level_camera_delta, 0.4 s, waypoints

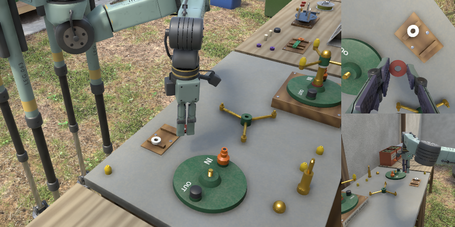R 32 520 678, 0 100 1, -17 -1 98, 32. Base. Camera 612, 0 58 81, 100 0 0

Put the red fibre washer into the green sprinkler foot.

R541489419500425499468 B500500500
